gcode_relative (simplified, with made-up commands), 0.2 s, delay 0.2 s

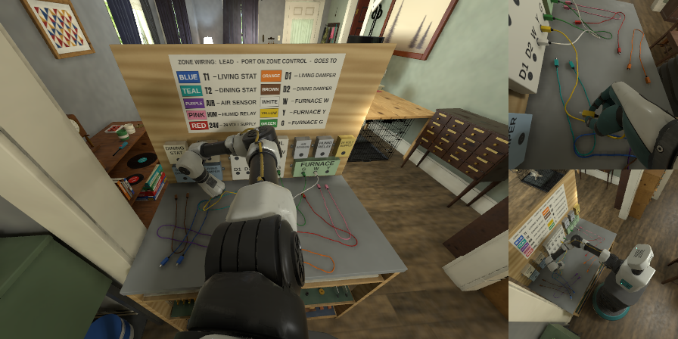R 241 -631 962, 21 -38 -90, -92 23 -32, 2, tips 16 35 123, 16 59 125, 7 45 63, -11 43 56, -22 42 51. Base. Head -83 39. Camera 1 -92 1554, 9 -77 -63, -99 -12 0

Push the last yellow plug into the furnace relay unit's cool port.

G91 G1 X23.3 Y-6.7 Z5.0 A-0.1 B-2.8 C7.6 S0.0
